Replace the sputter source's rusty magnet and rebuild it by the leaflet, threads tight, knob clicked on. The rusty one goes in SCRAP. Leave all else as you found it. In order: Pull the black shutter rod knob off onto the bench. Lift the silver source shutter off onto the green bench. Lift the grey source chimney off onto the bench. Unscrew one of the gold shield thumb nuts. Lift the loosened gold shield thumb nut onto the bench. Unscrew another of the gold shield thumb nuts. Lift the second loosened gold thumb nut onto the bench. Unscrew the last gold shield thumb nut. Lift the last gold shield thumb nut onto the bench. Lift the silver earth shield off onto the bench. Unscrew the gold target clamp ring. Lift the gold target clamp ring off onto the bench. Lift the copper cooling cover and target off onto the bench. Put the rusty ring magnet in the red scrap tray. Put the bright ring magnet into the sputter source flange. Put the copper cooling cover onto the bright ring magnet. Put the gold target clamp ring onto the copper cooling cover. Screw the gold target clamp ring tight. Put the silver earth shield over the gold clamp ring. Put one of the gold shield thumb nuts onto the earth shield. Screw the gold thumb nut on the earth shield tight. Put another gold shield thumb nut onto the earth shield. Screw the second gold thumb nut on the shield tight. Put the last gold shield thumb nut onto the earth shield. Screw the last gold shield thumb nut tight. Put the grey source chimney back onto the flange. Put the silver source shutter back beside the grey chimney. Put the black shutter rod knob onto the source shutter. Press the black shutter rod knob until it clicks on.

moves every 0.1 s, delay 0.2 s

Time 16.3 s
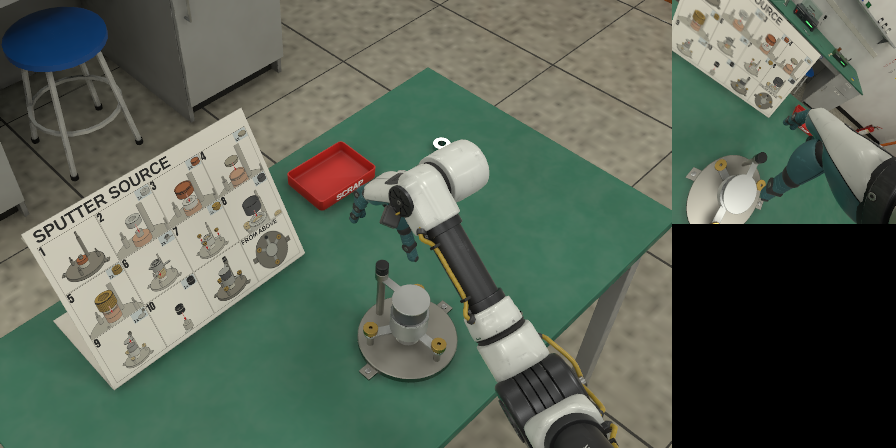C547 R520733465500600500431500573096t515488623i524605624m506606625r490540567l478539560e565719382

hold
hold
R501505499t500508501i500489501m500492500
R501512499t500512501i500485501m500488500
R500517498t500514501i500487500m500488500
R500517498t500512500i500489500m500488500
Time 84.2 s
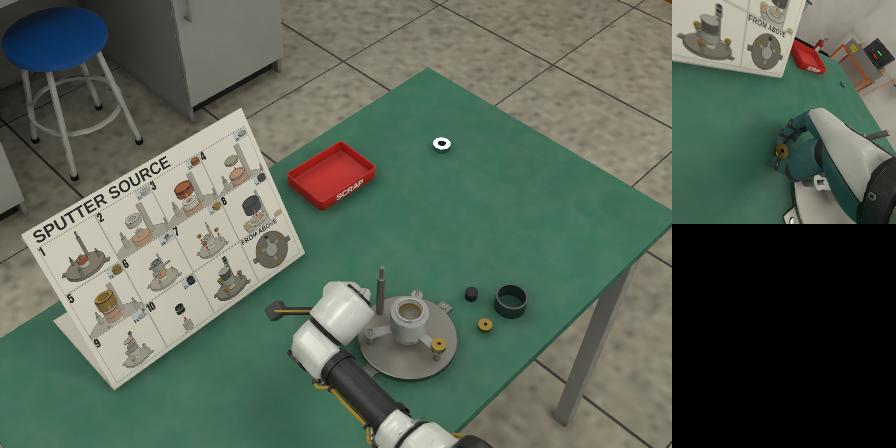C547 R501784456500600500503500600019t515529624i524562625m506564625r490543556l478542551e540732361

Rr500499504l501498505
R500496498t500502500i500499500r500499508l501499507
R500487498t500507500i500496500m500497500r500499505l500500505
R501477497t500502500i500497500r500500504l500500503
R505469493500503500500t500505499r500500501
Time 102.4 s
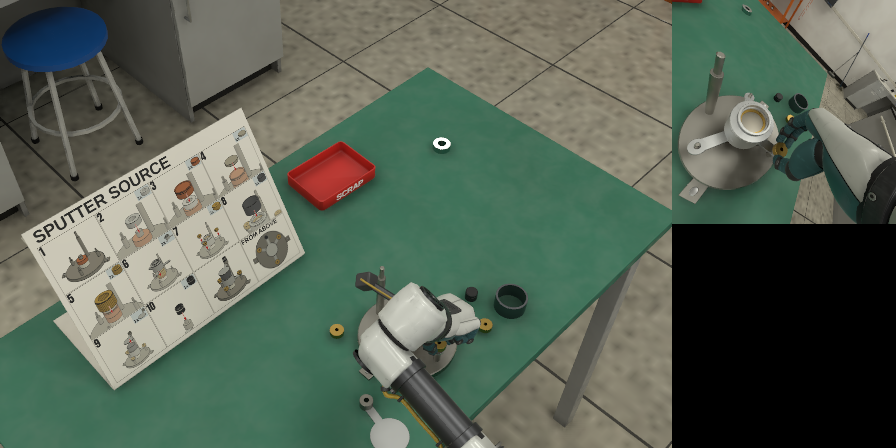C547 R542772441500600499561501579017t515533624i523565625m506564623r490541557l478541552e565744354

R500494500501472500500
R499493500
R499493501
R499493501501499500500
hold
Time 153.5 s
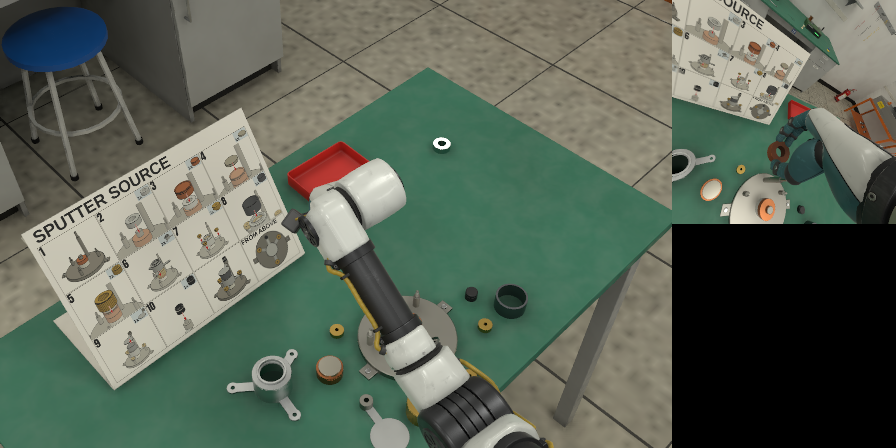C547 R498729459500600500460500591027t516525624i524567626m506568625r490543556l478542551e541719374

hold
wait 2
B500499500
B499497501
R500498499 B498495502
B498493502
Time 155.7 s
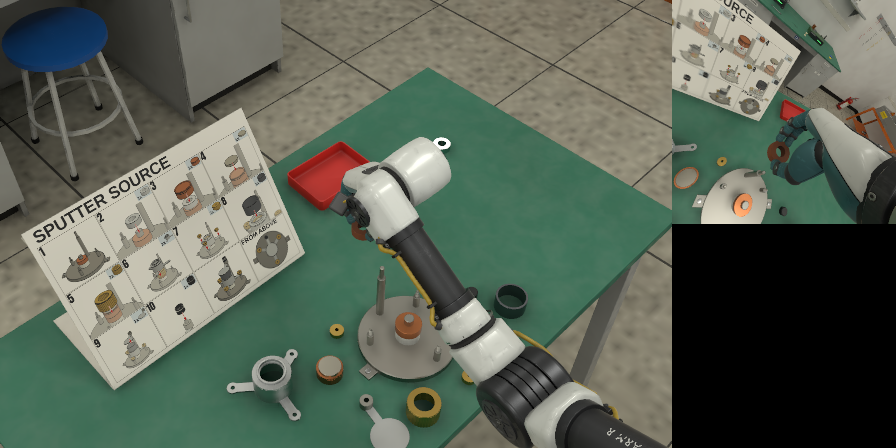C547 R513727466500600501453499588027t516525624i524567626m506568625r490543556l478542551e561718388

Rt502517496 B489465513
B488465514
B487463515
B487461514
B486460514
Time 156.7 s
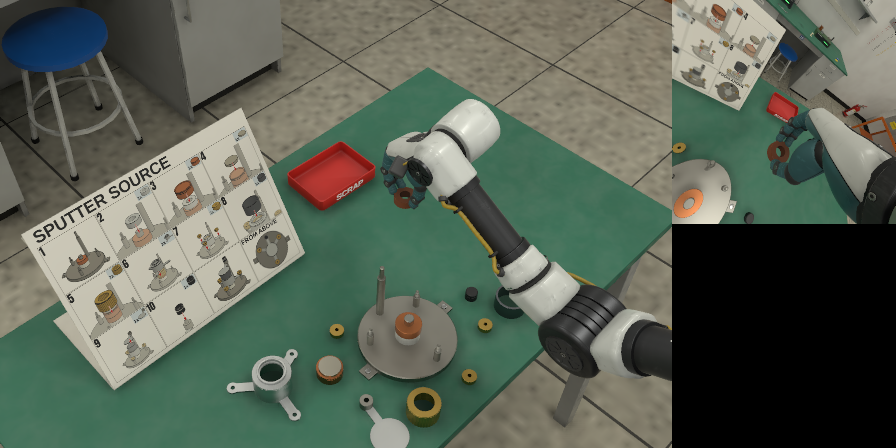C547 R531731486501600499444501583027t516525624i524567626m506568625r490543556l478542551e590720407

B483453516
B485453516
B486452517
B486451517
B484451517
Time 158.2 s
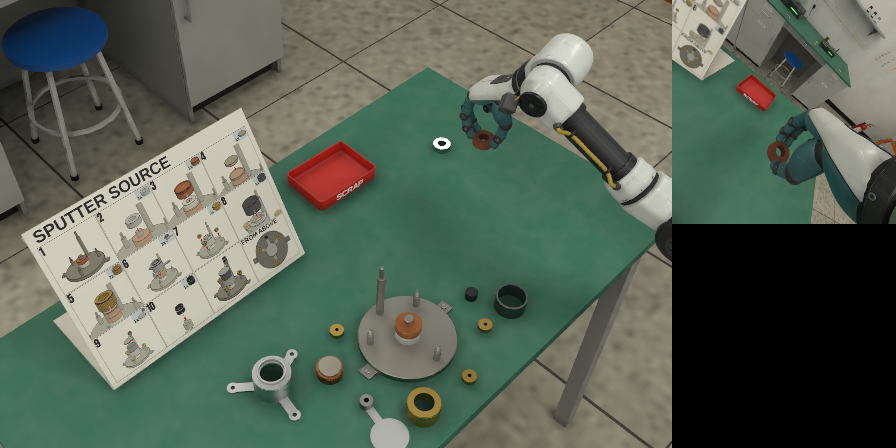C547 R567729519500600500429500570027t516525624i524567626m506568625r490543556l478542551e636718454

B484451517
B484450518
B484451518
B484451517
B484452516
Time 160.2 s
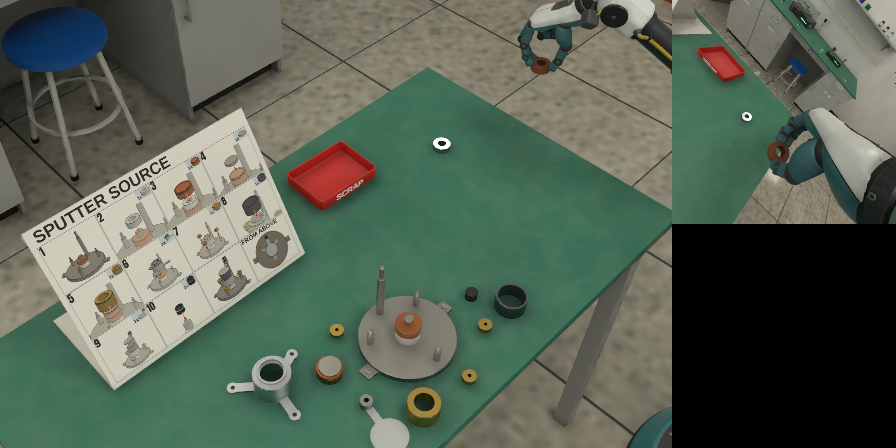C547 R599729570500600500415500553027t516525624i524567626m506568625r490543556l478542551e680718522

B491473509
B492474509
B492476509
B493479507
B493480506
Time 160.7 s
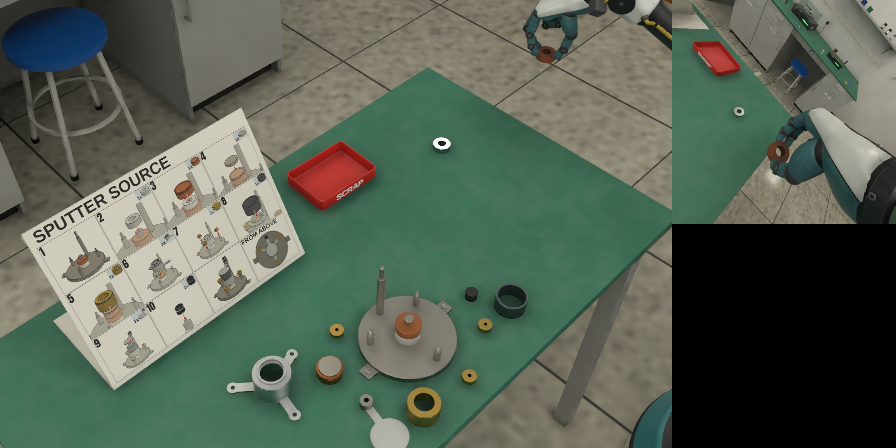C547 R603729579500600500413500549027t516525624i524567626m506568625r490543556l478542551e686719534

B494482506
B495484506
B495486505
B496487505
B497490504
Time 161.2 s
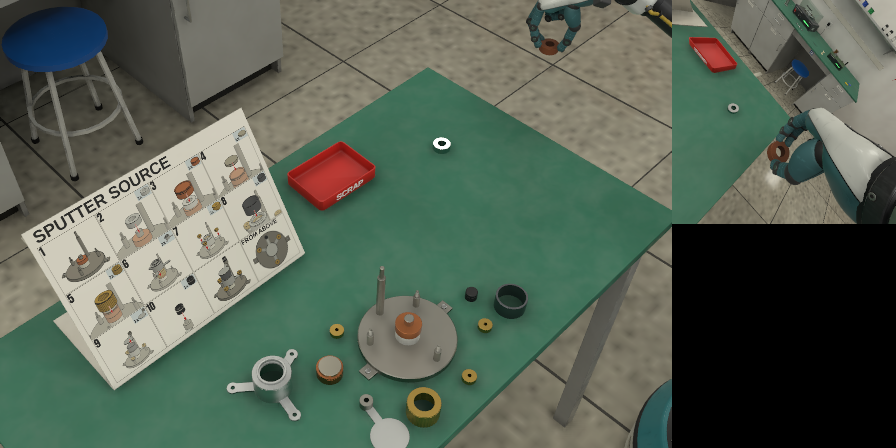C547 R605729585500600500412500547027t516525624i524567626m506568625r490543556l478542551e690719542

B497492503
B498494502
B499496501
B499498500
hold
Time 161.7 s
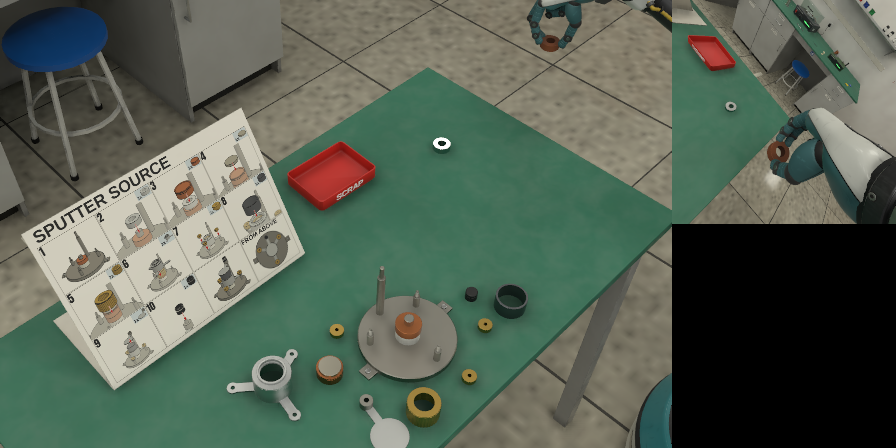C547 R606729587500600500411500546027t516525624i524567626m506568625r490543556l478542551e691719547

hold
hold
hold
hold
B500497503
B500493508
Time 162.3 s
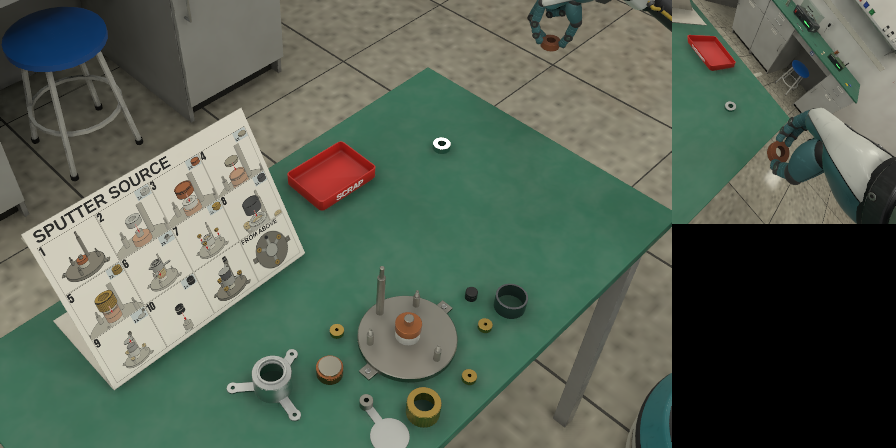C547 R606729588500600500411500546027t516525624i524567626m506568625r490543556l478542551e692719547

B499489514
B499485520
B499480526
B499475531
B499471536
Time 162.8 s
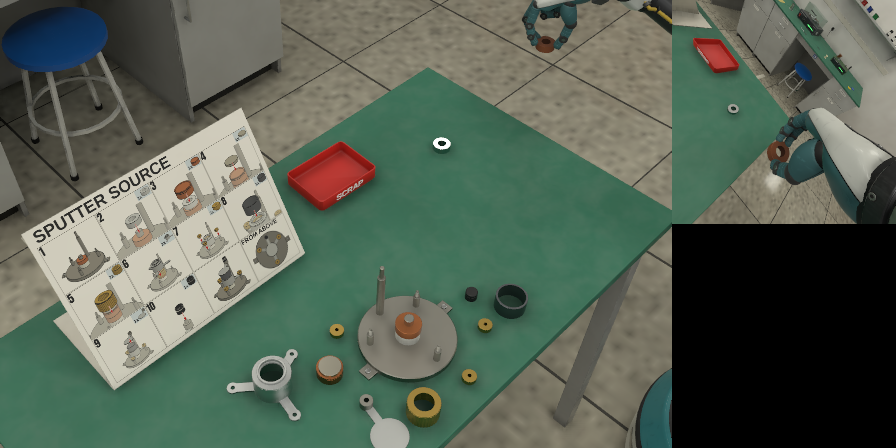C547 R603729586500600500410500543027t516525624i524567626m506568625r490543556l478542551e690719549

B500468541
B500464545
B499461550
B499457554
B500455557
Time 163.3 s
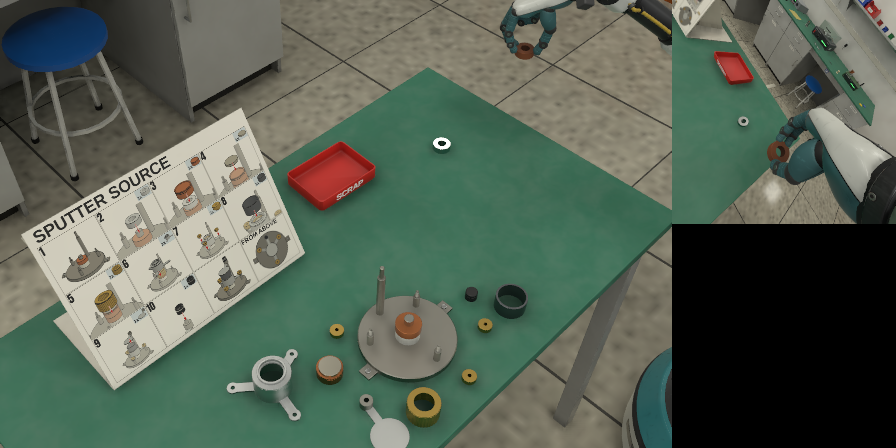C547 R591729580500600500405500530027t516525624i524567626m506568625r490543556l478542551e682718556

B500452561
B500450563
B500447567
B500446569
B500444571
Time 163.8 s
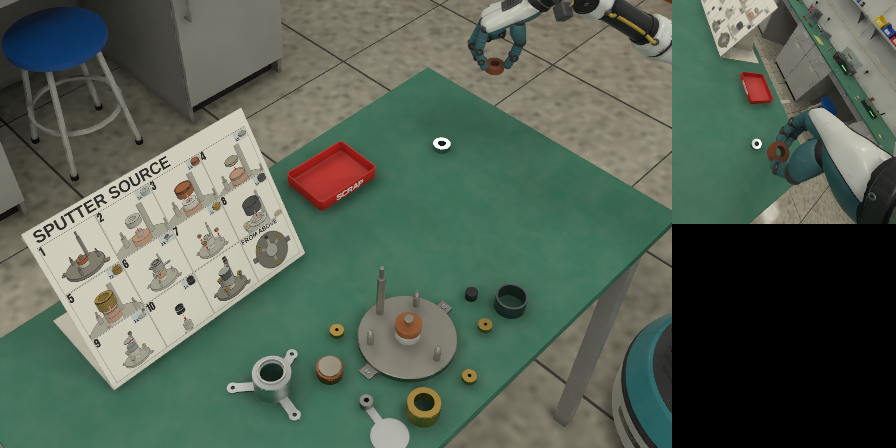C547 R575729567500600500400500509027t516525624i524567626m506568625r490543556l478542551e669718563

B500444571
B501443572
B501443572
B500443571
B500445570
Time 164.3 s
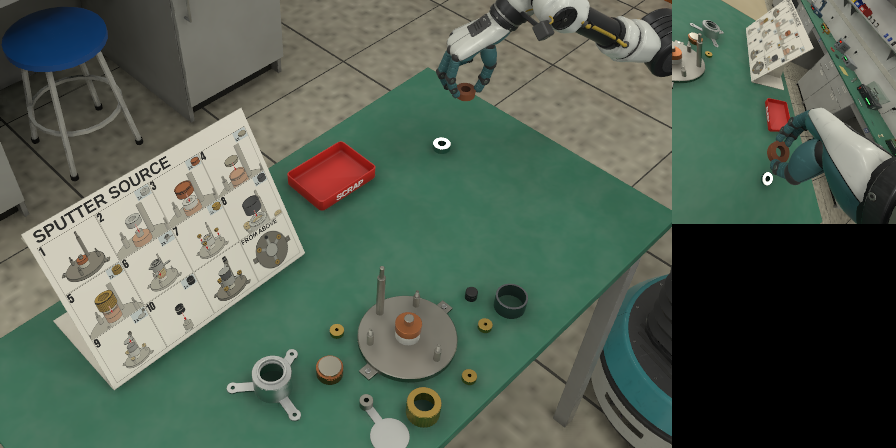C547 R559729548500600500402500482027t516525624i524567626m506568625r490543556l478542551e651718568

B501444571
B501446568
Ri498490497m500494498 B500447567
B500450564
B500452561
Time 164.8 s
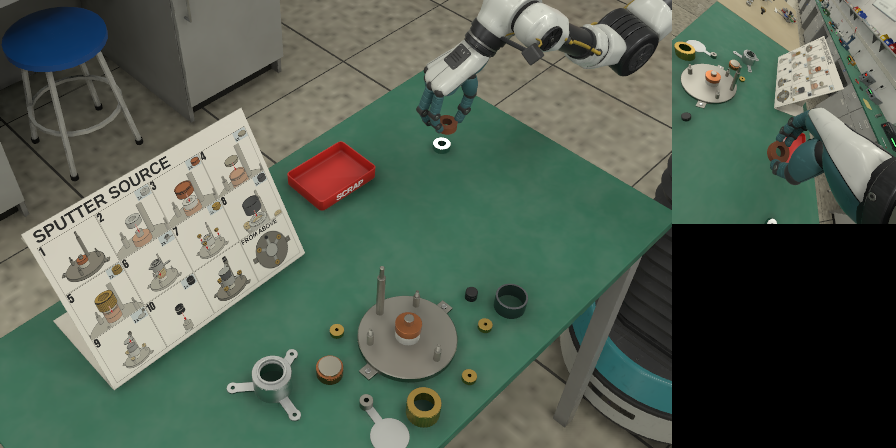C547 R549729525500600500410500457027t516525624i524567626m506568625r490543556l478542551e633718568

B499456557
B499458553
B500461550
B500464545
B499468540
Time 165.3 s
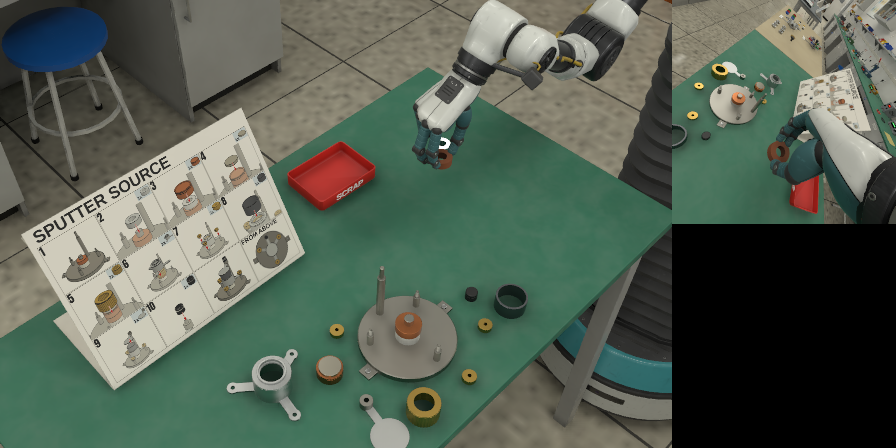C547 R546729504500600500421500438027t516525624i524567625m506568625r490543556l478542551e618718565

B499472536
B499476531
B499480525
B499484520
B500489514
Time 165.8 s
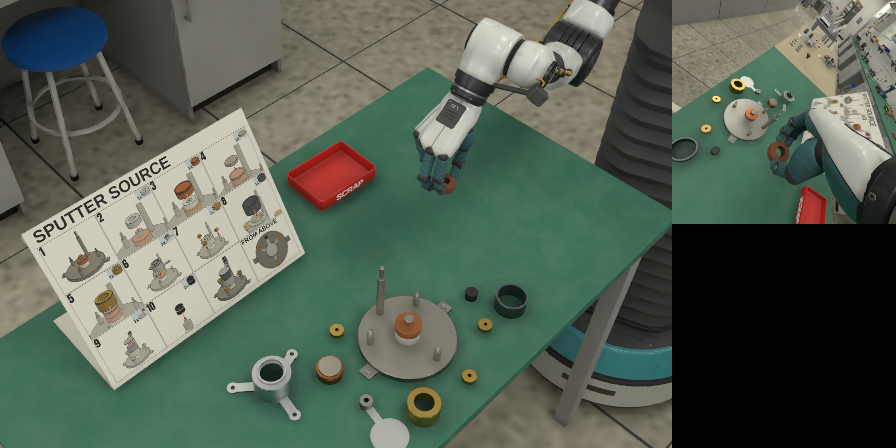C547 R546729490500600500431500427027t516525624i524567625m506568625r490543556l478542551e608719561

B500494508
hold
hold
hold
hold
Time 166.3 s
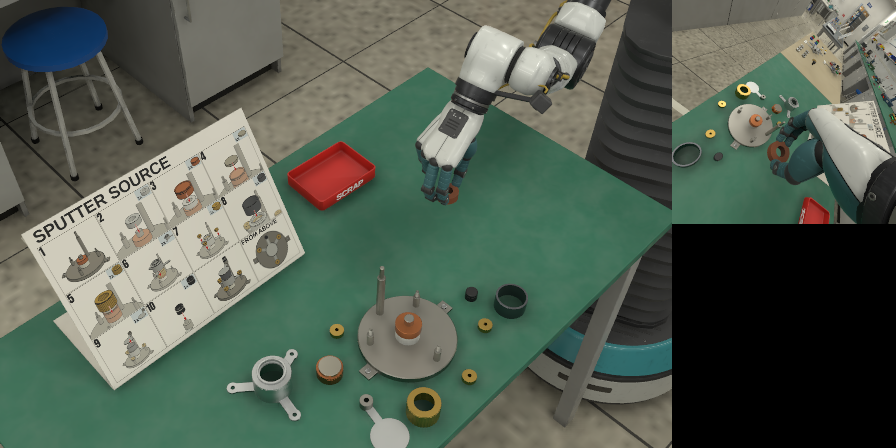C547 R546729486500600500435500424027t516525624i524567625m506568625r490543556l478542551e605719559

hold
R495503509500502500500
R489509518500503500500
R481517529500505500500
R476521536500507500500
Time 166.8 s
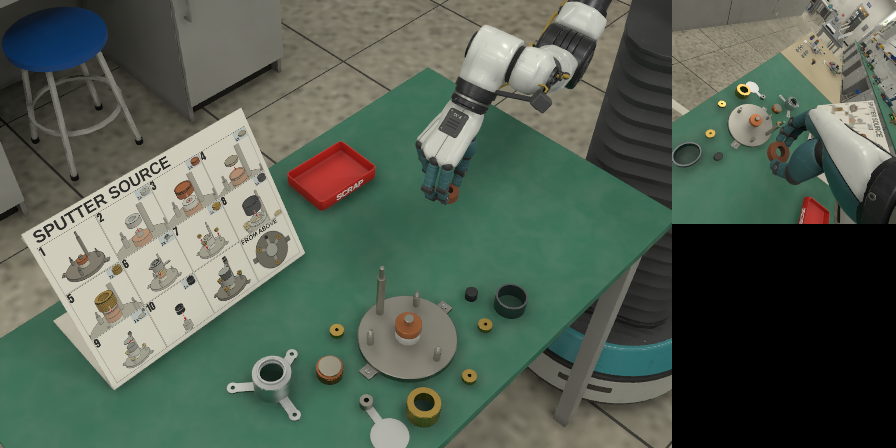C547 R546730487500600500434500425027t516525624i524567625m506568625r490543556l478542551e605719560

R473525540500508500500
R472525540500508500500
R472525541500508500500
R472525541500508500500
R472526541500508500500
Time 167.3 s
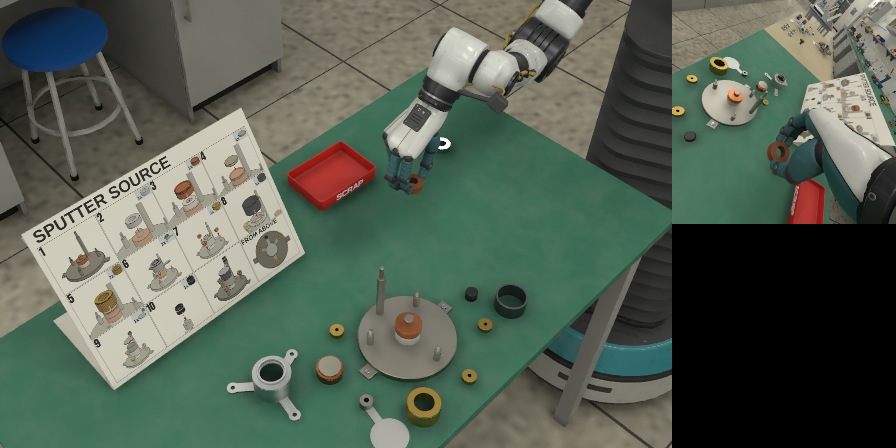C547 R532742505500600500425500433027t516525624i524567625m506568625r490543556l478542551e596727577

R472525541500508500500
R471525542500508501500
R472525541500508501500
R472526541500508500500
R472526541500508500500
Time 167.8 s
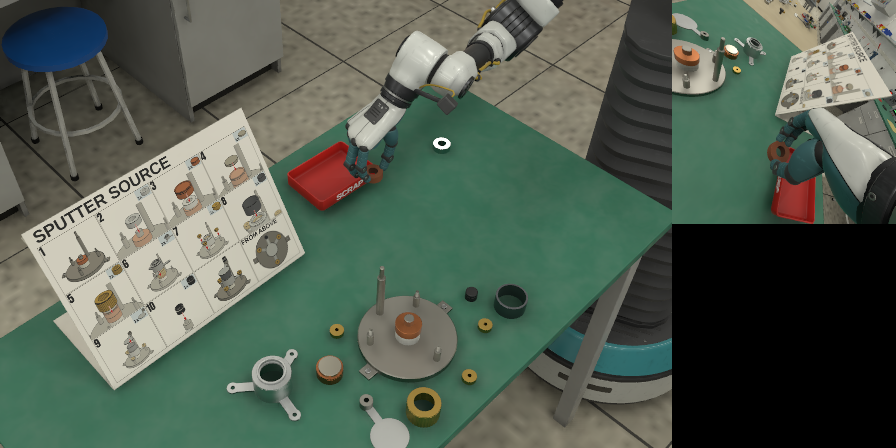C547 R517756526500600500417500445027t516525624i524567625m506568625r490543556l478542551e588729598

R472526540500508500500
R475527537500507501500
R484529525500505501500
R494528511
R500523502
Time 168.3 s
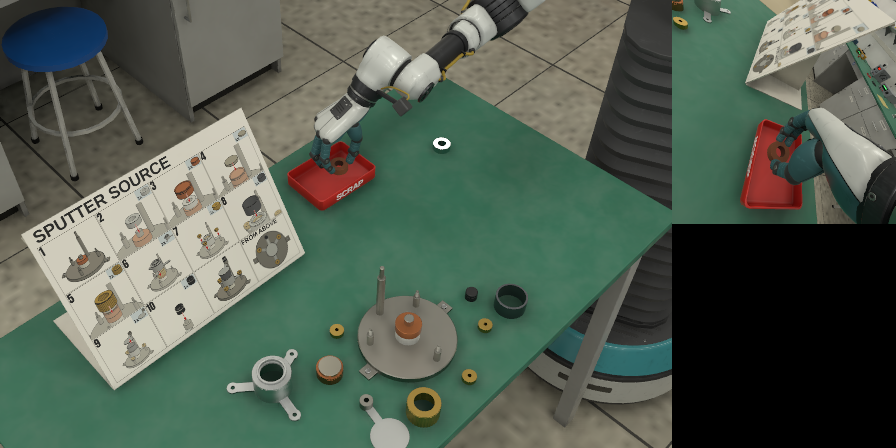C547 R501771546501600500410500457027t516525624i524567625m506568625r490543556l478542551e584727611

R502516500
R502508500t501517495
hold
hold
hold
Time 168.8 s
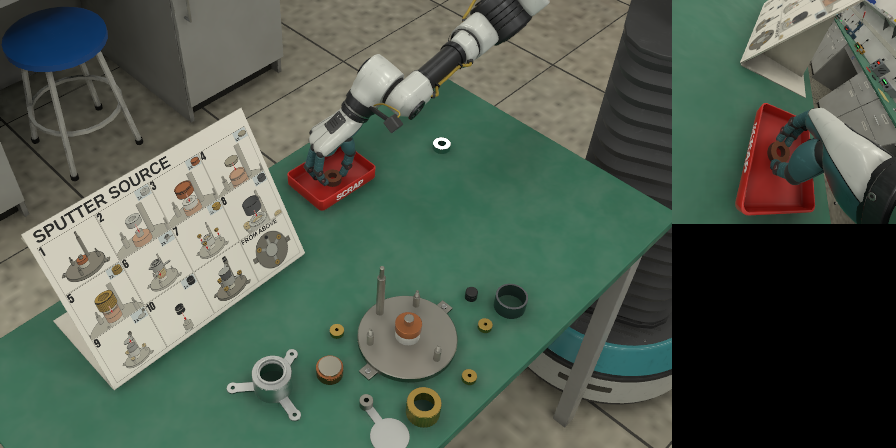C547 R499783549500600500409500459027t516524624i524567625m506568625r490543556l478542551e586729609

Rt500509498i499495499m500497499
R501498501t500501500i500501500m500500501
Rt500498500i500502500m500502500
Rt500496500i500504500m500504500
R502498500t500492500i500510500m500509499r500499502l500499501
Rm500508500r500496504l500499503
Rt499496500i500505500r500499505l500499503
Rr500499503l501499506
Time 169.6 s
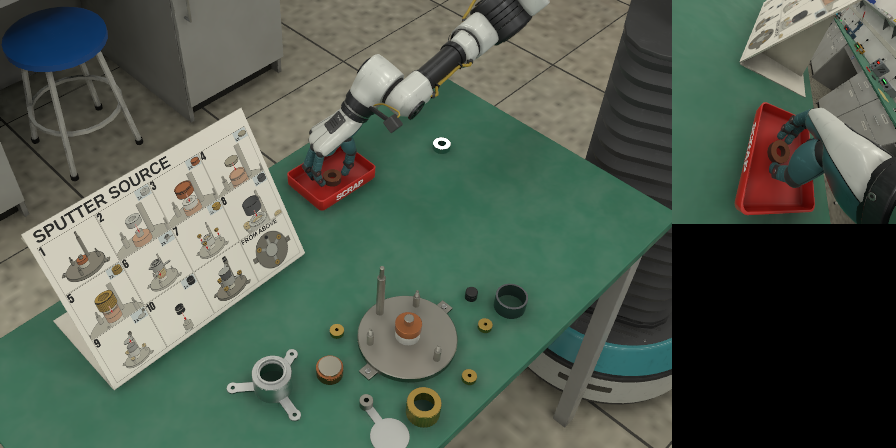C547 R499783549500600500409500459042t516518624i524575626m506575625r490542557l478541552e586729609

R501493500r500500502
R501484500r500500502l501499504
R504476502500501500500r500500502
R512472505500503500500r500500502
R524478510500506500500r500500502
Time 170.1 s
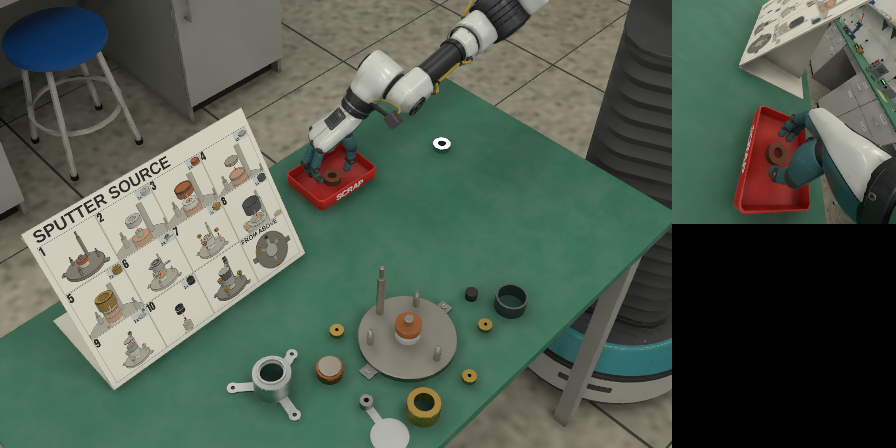C547 R499779549500600500409500459047t515515624i524578626m506578625r490541562l479539559e586729610

R538490515500509500500r500500502
R547501519500511499500r500500502
R550505520500512499500
R550505520500512499500
R550505520500512499500
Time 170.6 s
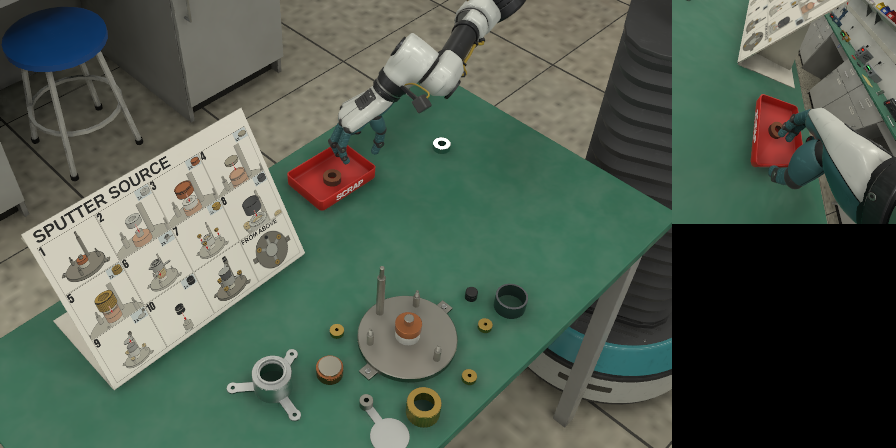C547 R516773556500600500404499472047t515515624i524578626m506578625r490540565l479539559e587729627

R550505520500513499500
R549505519501513499500
R548505519501512499500
R546505518501511500500
R540505515500510500500
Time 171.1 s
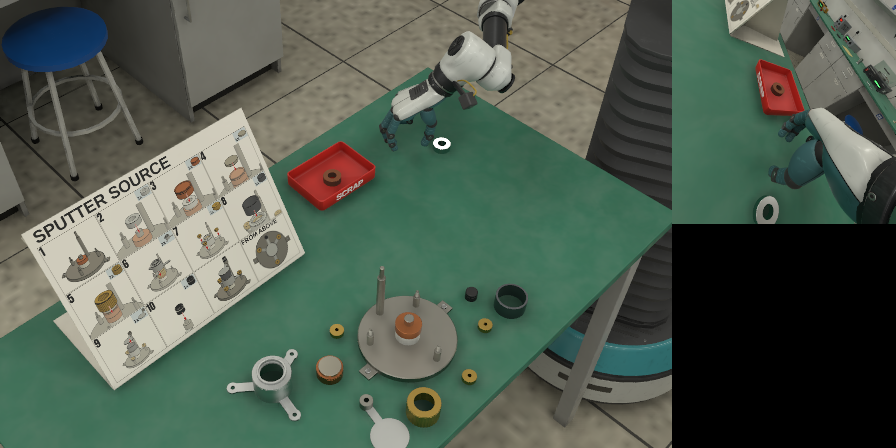C547 R541776567500600500400500495047t515515624i524578626m506578625r490541566l479539559e594730643

R531504511500508499500
R519502507501505499500
R508501502
hold
R501499499
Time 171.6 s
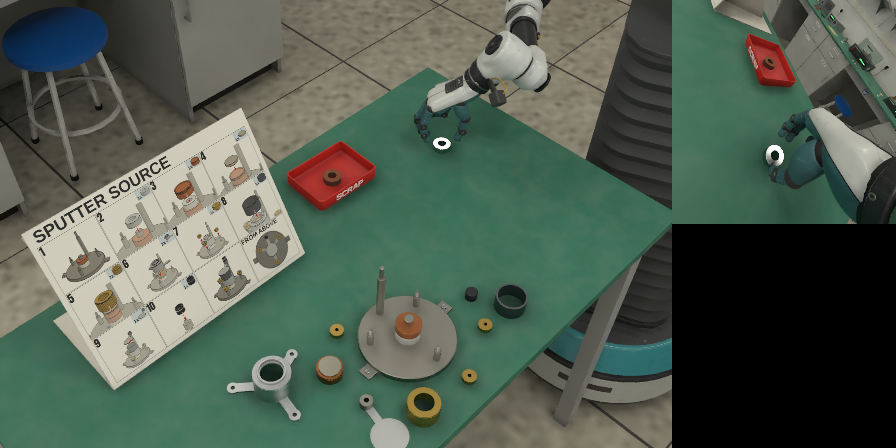C547 R557778573500600500400500508047t515515624i524578626m506578625r490541566l479539559e607738648

hold
hold
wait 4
R500500497
hold
hold
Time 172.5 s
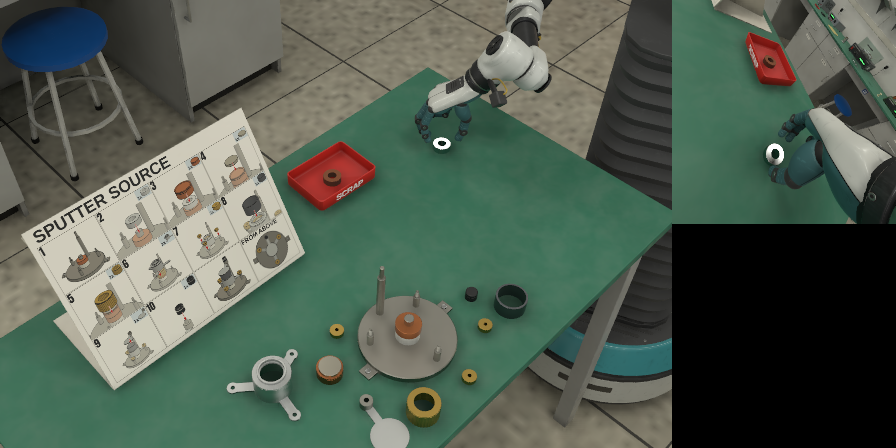C547 R557778573500600500400500508047t515515624i524578626m506578625r490541566l479539559e608738648

hold
R501504500
R502509500t500505500i500495500m500495500
R502511500
R501509499t500505500i500494500m500495500
R501505499t500504500i500494500m500495500
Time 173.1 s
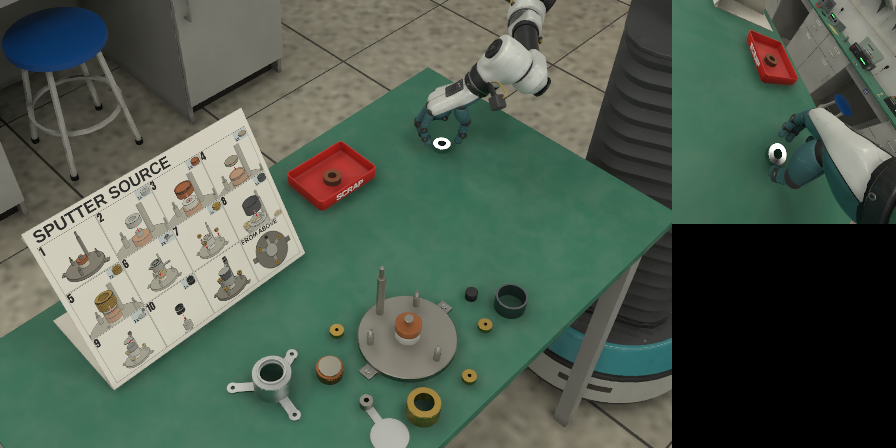C547 R557781573500600500400500508045t515516624i524577626m506577625r490541566l479539559e610740647

R501501499t500504500i500494500m500495500
Rt500504500i500494500m500495500
Rt500504500i500494500m500501500
Rt500499500i500494500
Rt500504499i499498499m500496499
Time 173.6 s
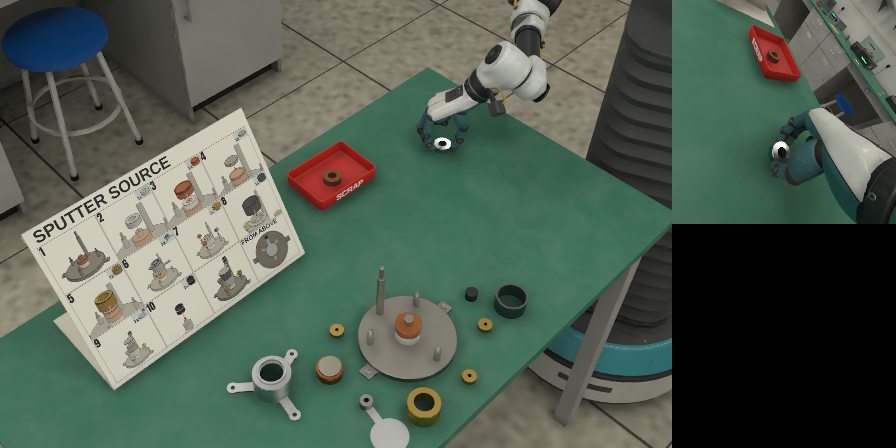C547 R557784573500600500400500508030t515523624i524567626m506569626r490541566l479539559e612741646

Rt501511497i499496498m500493498r500500498l500500498
Rr500500497
Rt501512498i499495499r500500497l501500497
Rm500494499r500500497
R501497499t501512497i499494498m500494498r500500497l501501497
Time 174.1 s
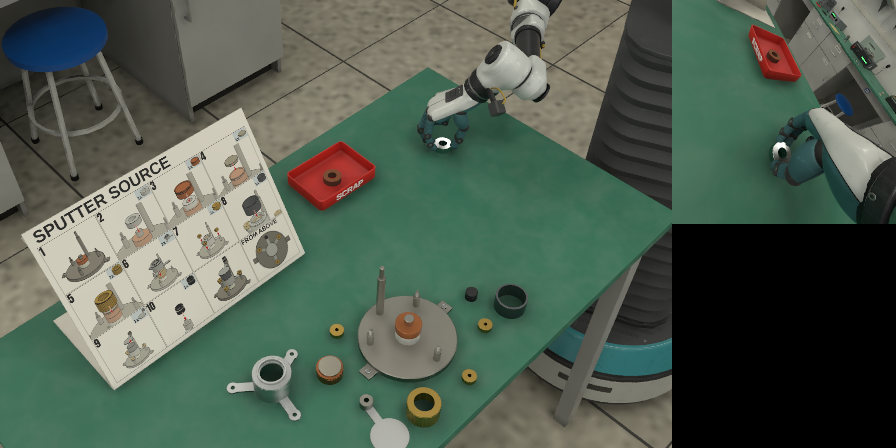C547 R557784573500600500400500508027t515524624i524565625m506568625r490540564l479539558e612741646

R501489499r500500497
R500479497t501513497m499493498r500500497l500500498
R499471488500497500500r500501497l500500498
R497467476500493500500t501514497l500500498
R496469464500489500500t501516496i499493498m500492497r499501498l500501498
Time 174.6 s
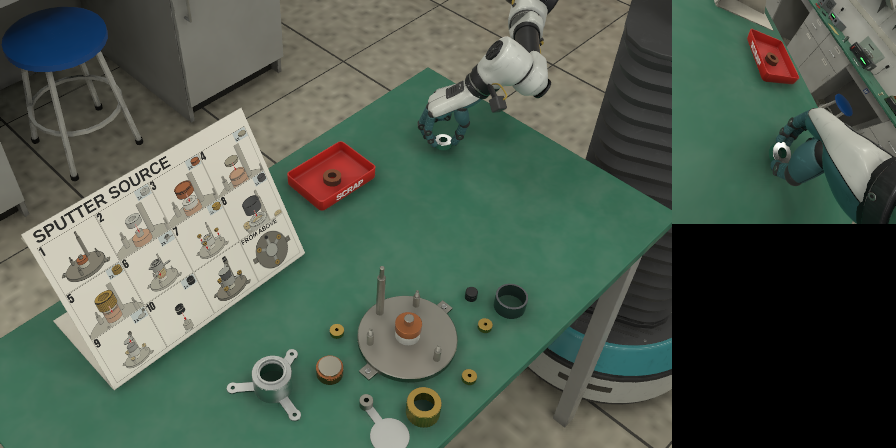C547 R557780573500600500400500508027t515524624i524565625m506568625r490540559l479540554e609739647

R495472455500486500500
R495474452500485500500r499501499l500501499
R495474452500485501500
R495474453500486501500
R495474454500486500500
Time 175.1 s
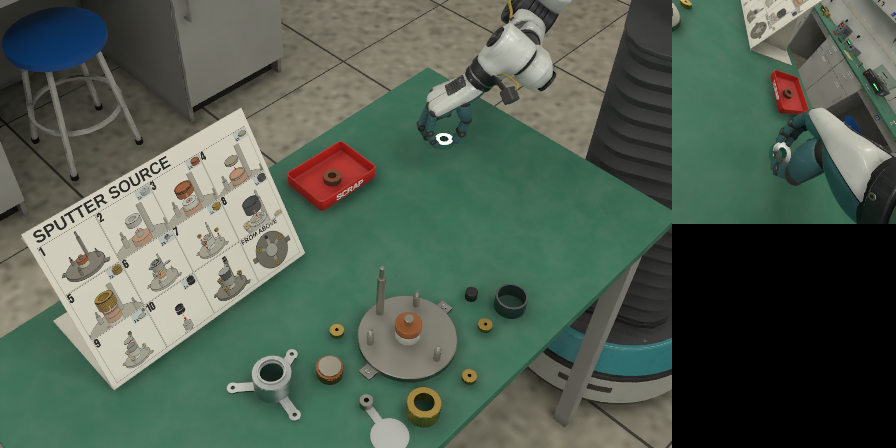C547 R555765554500600500401500488026t515525624i524565625m506568625r490542557l479541551e607744628

R494473453499485500500
R495474453499485500500
R495474453499485501500
R495473453500485501500
R495474454500485500500
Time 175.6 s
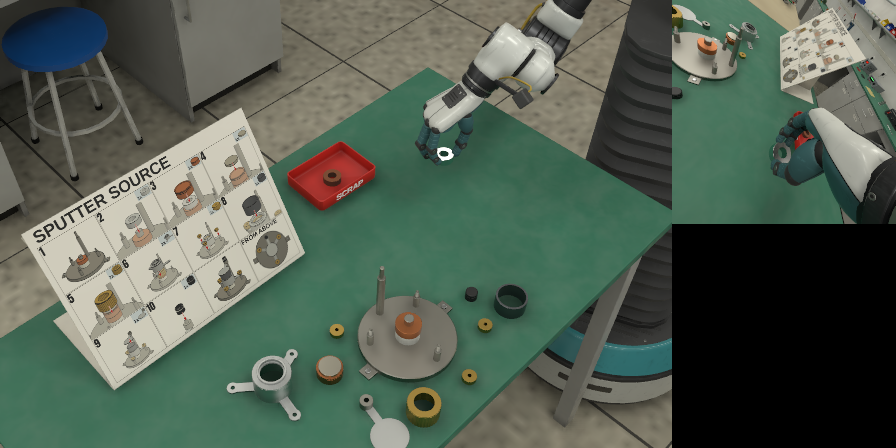C547 R551752530501600500407501463026t515525624i524565625m506568625r490542556l478541551e607744600

R496474454499485500500
R495474455499486500500
R495473455499486501500
R496474456499486501500
R497476460500487501500
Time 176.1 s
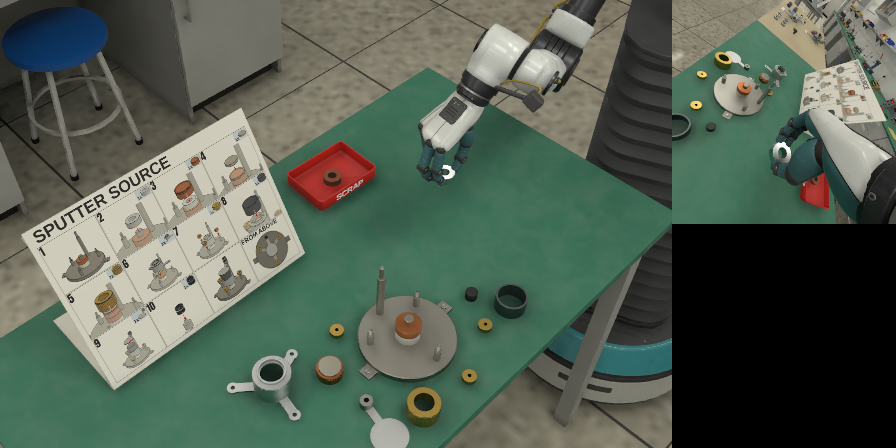C547 R549741507500600500419501441026t515525624i524565625m506568625r490542556l478541551e606733576

R497481469500490500500
R498486479499493500500
R500493491
hold
hold
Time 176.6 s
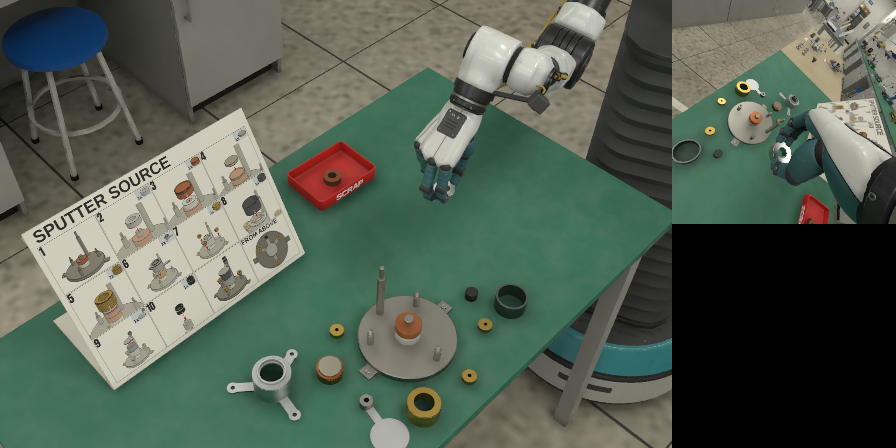C547 R546730486500600501435501424026t515525624i524565625m506568625r490542556l478541551e605719560

hold
Rt500516496r500501499l500501500
R502497501
R502497502
hold
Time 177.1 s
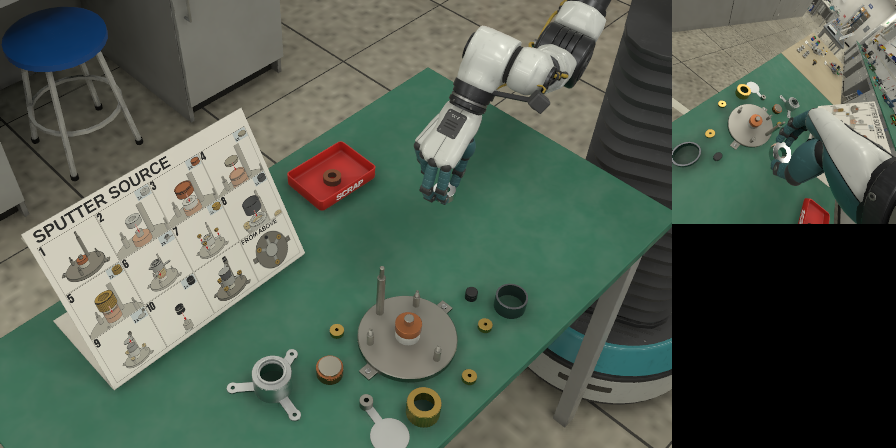C547 R546729486500600500435500424026t515525624i524565625m506568625r490542556l478541551e605718560

hold
hold
B500501498
B501506493
Rm500491496 B502513486
B502519478
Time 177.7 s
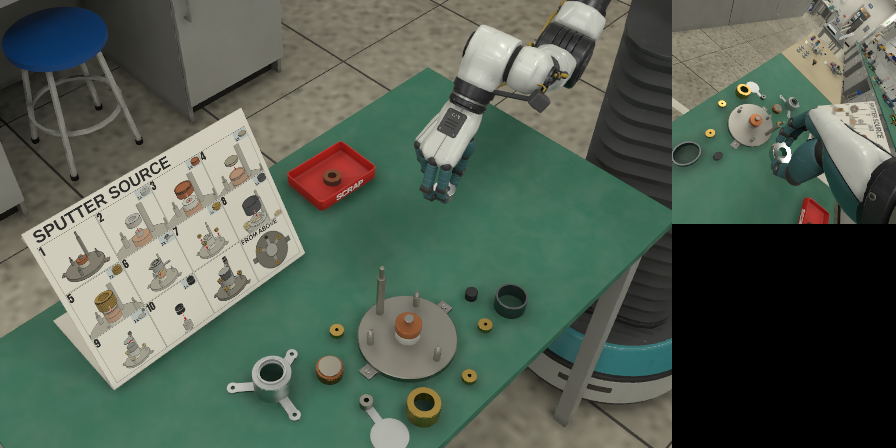C547 R546729486500600500435500424026t515525624i524564625m506568625r490543556l478542551e605718560

B503525470
B504532462
B506538455
B507543449
B508548443
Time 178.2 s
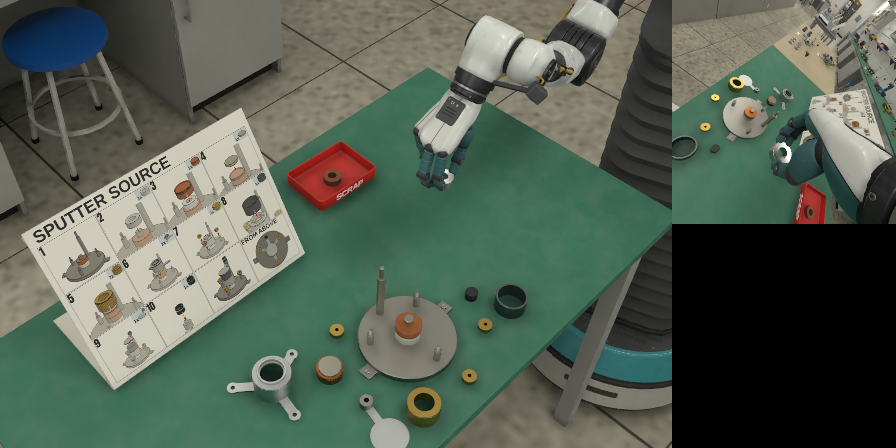C547 R546729494500600500428500430026t515525624i524564625m506568625r490543556l478542551e611718562

B508553437
B509558432
B511561427
B512564423
B512567421
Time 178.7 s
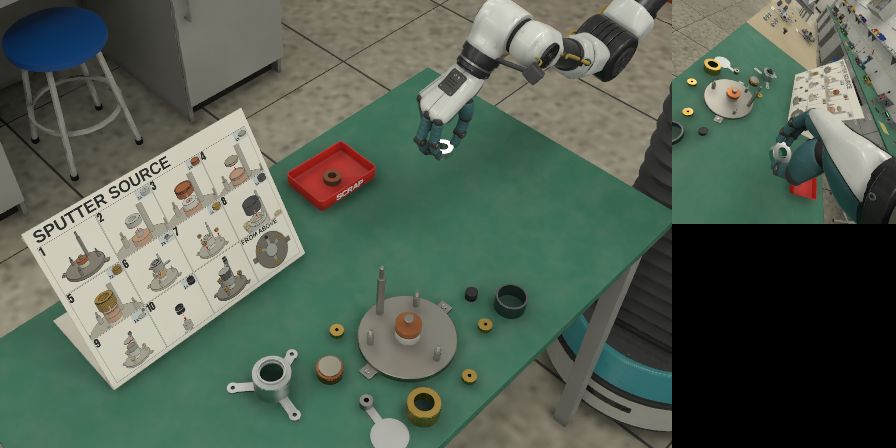C547 R548729513500600500415500447026t515525624i524564625m506568625r490543556l478542551e627718565

B512570418
B513571415
B513571415
B513571415
B513569417
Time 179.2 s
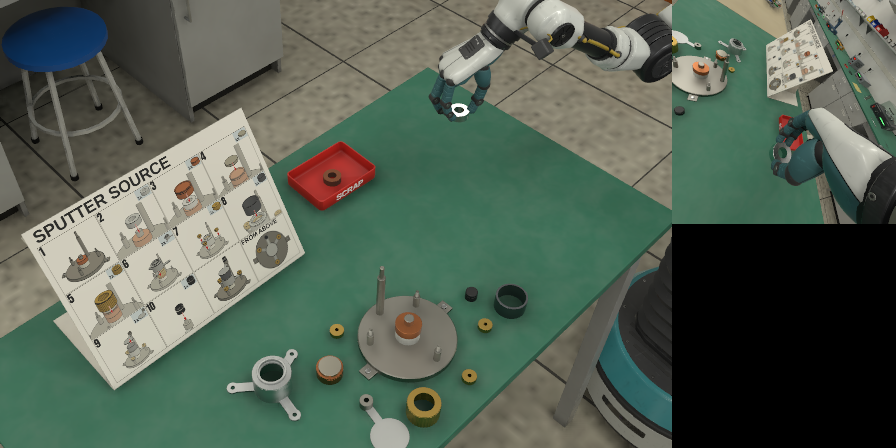C547 R558729537500600500403500475026t515525624i524564625m506568625r490543556l478542551e648718563

B513569417
B512567420
B512565422
B511562427
B510560430
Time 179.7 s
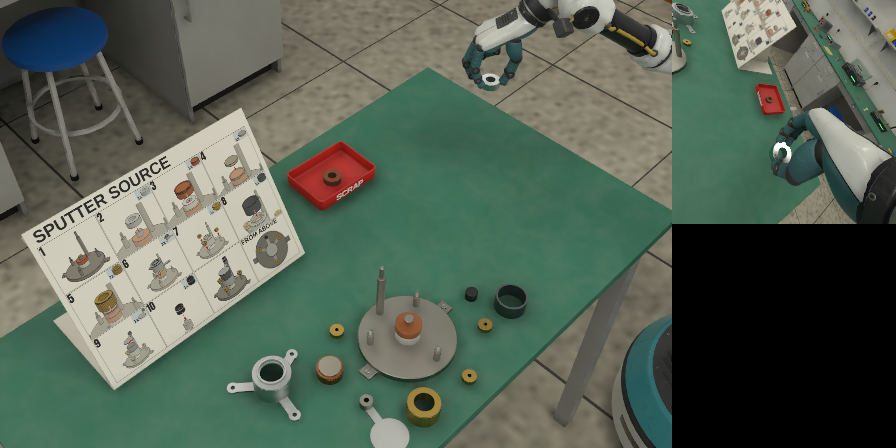C547 R575729558500600500400500506026t515525624i524564625m506568625r490543556l478542551e669718555

R501498498 B509554435
B508549440
B507545446
B506540453
B505534460
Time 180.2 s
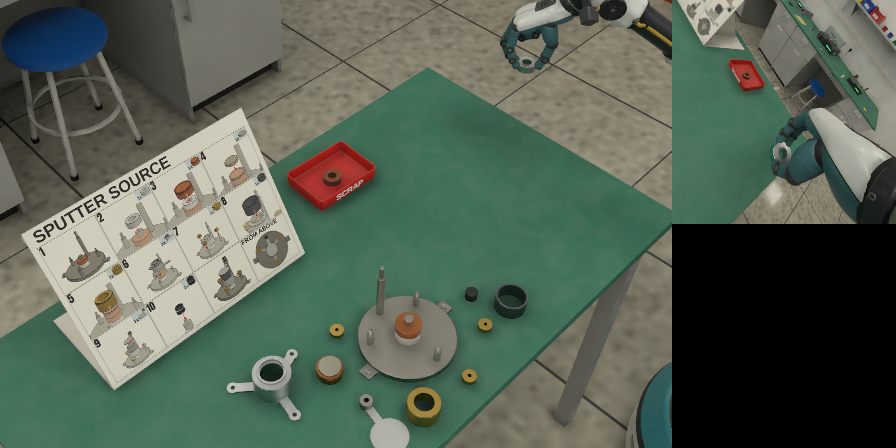C547 R593729570500600500405500531026t515525624i524564625m506568625r490543556l478542551e683718544

Ri499496499 B504528467
B503522474
B502515482
B501509489
hold
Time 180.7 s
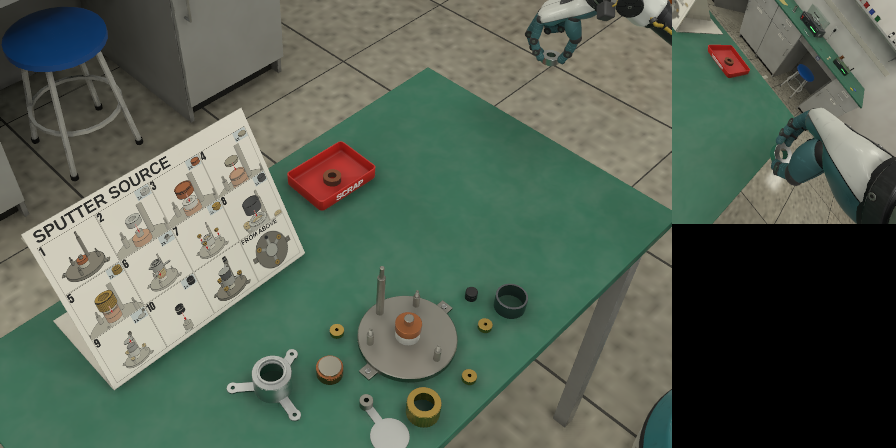C547 R604729575500600500410500544025t515525624i523563625m506568625r490543556l478542551e690718536

hold
hold
hold
hold
hold
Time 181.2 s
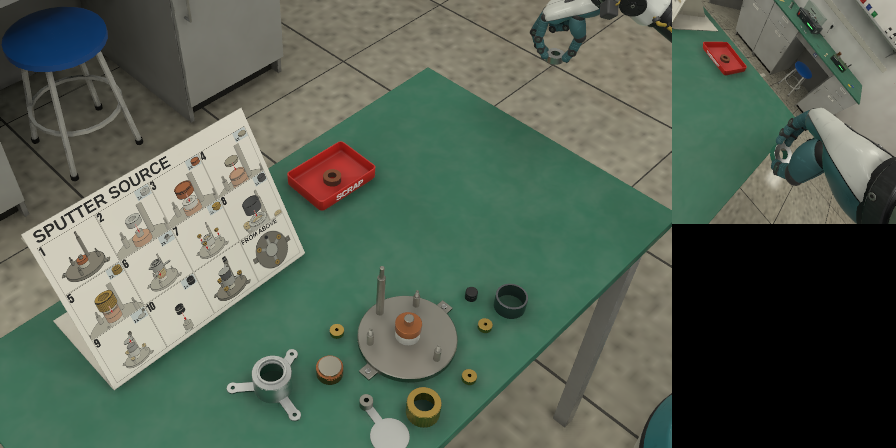C547 R606729576500600500411500546025t515525624i523563625m506568625r490543556l478542551e691718535

hold
hold
hold
hold
B501503499
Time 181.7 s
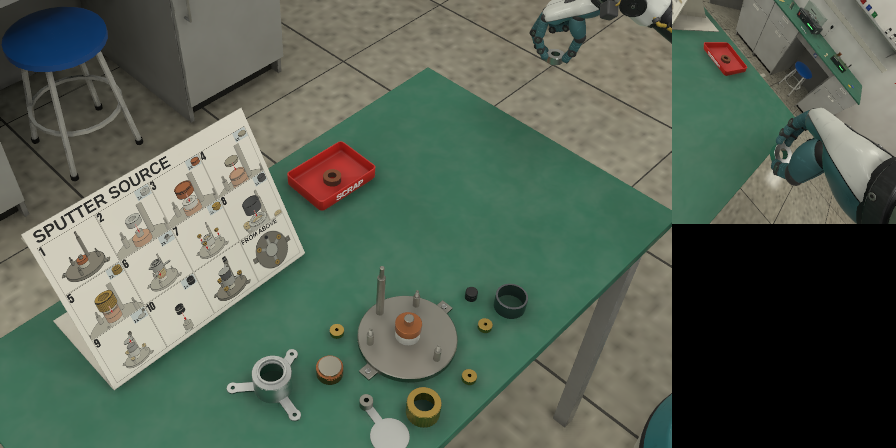C547 R606729575500600500411500546025t515525624i523563625m506568625r490543556l478542551e691718534

B503507497
B504511496
B506515495
B507520493
B509524491
